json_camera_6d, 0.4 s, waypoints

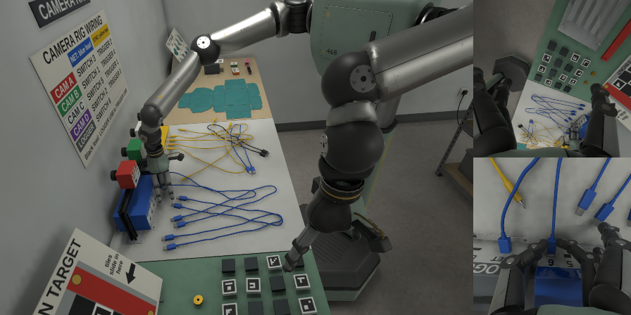R -281 103 1101, 6 80 60, 25 57 -78, 10, tips 0 -15 144, 23 78 144, 0 13 146, -23 79 145. L 161 165 514, 5 79 62, -91 28 -29, 126, tips 0 76 145, 23 -102 129, 0 -74 147, -23 -102 129. Base. Camera 791, -5 -78 -62
{"right": {"position": [-0.281, 0.103, 1.101], "rotation": [0.968, -0.195, 0.161, 0.245, 0.570, -0.784], "gripper": 0.010, "thumb": [0.000, -0.015, 0.144], "index": [0.023, 0.078, 0.144], "middle": [0.000, 0.013, 0.146], "ring": [-0.023, 0.079, 0.145]}, "left": {"position": [0.161, 0.165, 0.514], "rotation": [0.401, 0.551, -0.731, -0.915, 0.281, -0.290], "gripper": 0.126, "thumb": [0.000, 0.076, 0.145], "index": [0.023, -0.102, 0.129], "middle": [0.000, -0.074, 0.147], "ring": [-0.023, -0.102, 0.129]}, "base": [0.000, 0.000, 0.000]}

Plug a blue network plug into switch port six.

{"right": {"position": [-0.293, 0.103, 1.099], "rotation": [0.968, -0.190, 0.164, 0.245, 0.569, -0.785], "gripper": 0.000, "thumb": [0.000, 0.009, 0.132], "index": [0.023, 0.078, 0.144], "middle": [0.000, -0.023, 0.124], "ring": [-0.023, 0.078, 0.145]}, "left": {"position": [0.161, 0.166, 0.514], "rotation": [0.401, 0.551, -0.732, -0.915, 0.281, -0.290], "gripper": 0.126, "thumb": [0.000, 0.076, 0.145], "index": [0.023, -0.102, 0.130], "middle": [0.000, -0.074, 0.147], "ring": [-0.023, -0.102, 0.130]}, "base": [0.000, 0.000, 0.000]}
